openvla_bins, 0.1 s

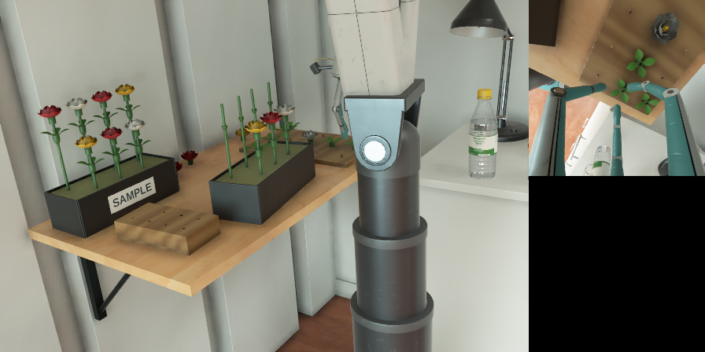R 224 -115 1483, 10 93 35, 61 -33 72, 46, tips 0 -30 200, 25 15 200, -25 15 199. Base. Camera 498, -10 -93 -35

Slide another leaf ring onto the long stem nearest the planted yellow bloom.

129 134 130 128 128 128 67 128 128 128 128 128 128 128 128 128 128 128 128
